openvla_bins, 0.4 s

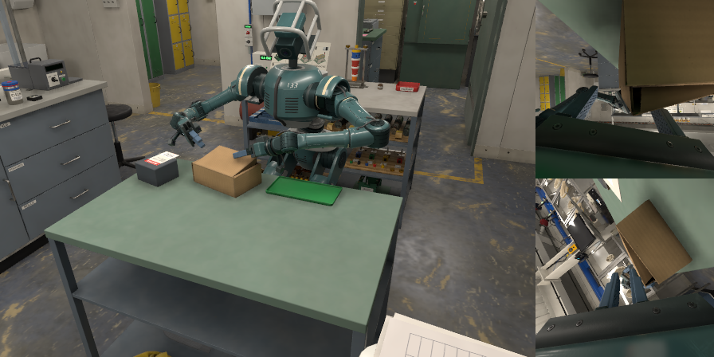R -264 -141 1582, 56 50 -67, 27 65 71, 18. L -85 -91 1521, -76 16 63, -62 13 -77, 90. Base. Camera 706, -3 -89 -45

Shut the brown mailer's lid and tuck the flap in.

128 128 128 128 128 128 42 131 139 137 138 136 105 208 128 128 128
